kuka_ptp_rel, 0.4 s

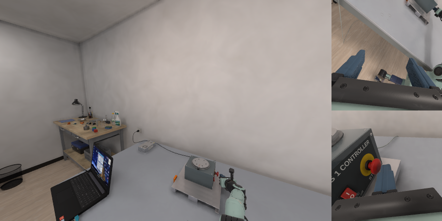R joints 81 38 -12 55 106 32 82, 57 -937 88, 45 -83 -34, -88 -47 0, 0. L joints -15 8 -5 88 33 72 113, 356 40 213, 2 -79 -61, -89 -29 35, 94. Torso joints 165. Camera 12 -78 726, 53 -83 -17, -84 -54 0

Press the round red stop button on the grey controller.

R: PTP_REL {A1 -0.79, A2 -0.14, A3 0.07, A4 -0.12, A5 -0.23, A6 -0.90, A7 0.24}
R: GRIP(0.5)
